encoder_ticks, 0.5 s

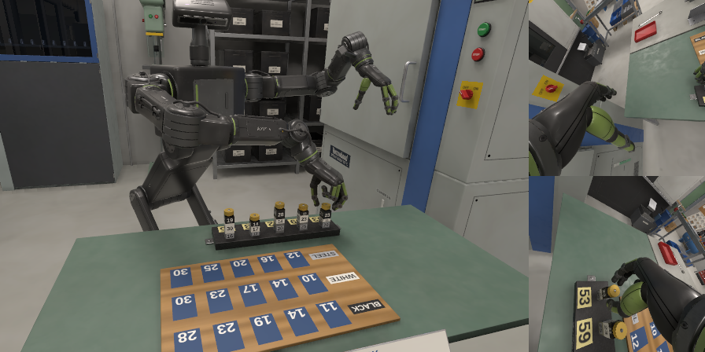R joints 83 14 -95 87 53 -59 55, 536 60 95, 0 -1 -100, 88 48 0, 35, tips 15 21 124, 24 71 125, 7 72 125, -10 41 64, -22 39 58. L joints 93 65 -62 104 76 -90 35, 501 329 337, 0 0 -100, -100 0 0, 96, tips 15 12 123, 21 -106 124, 4 -106 125, -13 -107 122, -28 -104 102. Torso joints 352. Base. Camera 994 -674 480, -65 68 -34, 71 70 3
2989,2208,969,3043,2650,1374,2678,35,15,21,124,24,71,125,7,72,125,-10,41,64,-22,39,58,3103,2782,1344,3226,2909,1027,2451,96,15,12,123,21,-106,124,4,-106,125,-13,-107,122,-28,-104,102,352,0,0,2048

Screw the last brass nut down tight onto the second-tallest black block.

2977,2223,1007,2889,3105,1499,1860,25,15,28,124,24,67,125,6,64,125,-10,41,66,-21,39,60,3105,2782,1345,3225,2910,1025,2450,96,15,12,123,21,-106,124,4,-106,125,-13,-107,122,-28,-104,102,351,0,0,2048
